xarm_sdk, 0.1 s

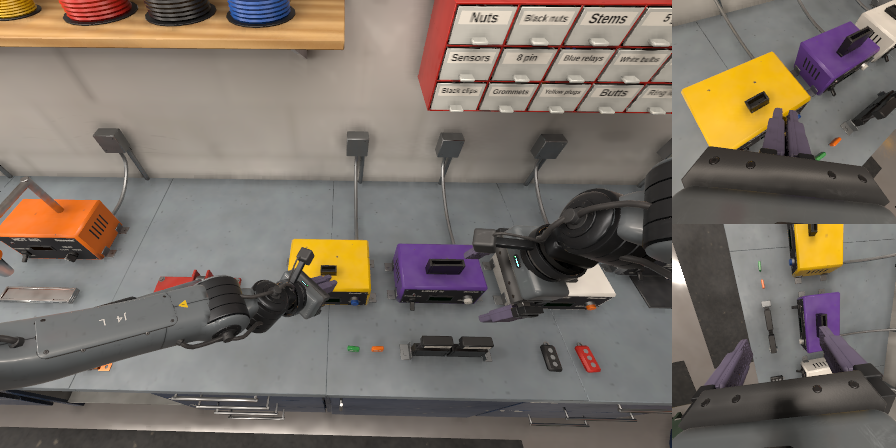R 381 -308 359, 22 14 -96, 96 -22 18, 94. L 537 -84 175, 38 -64 -67, -86 -51 0, 8. Base. Camera 232 -20 808, 59 -16 -79, -26 -96 0
right.set_servo_cartesian([381.1, -307.7, 359.5, 169.2, -10.8, 78.8])
right.set_gripper_position(850)
left.set_servo_cartesian([537.2, -83.7, 174.7, -179.7, -47.7, -59.7])
left.set_gripper_position(70)
base.move(0.0, 0.0, 0.0)

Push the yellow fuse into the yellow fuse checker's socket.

right.set_servo_cartesian([381.2, -307.8, 359.8, 169.2, -10.8, 78.8])
left.set_servo_cartesian([541.3, -81.9, 182.8, -180.0, -47.4, -68.5])
left.set_gripper_position(3)
base.move(0.0, 0.1, 0.0)
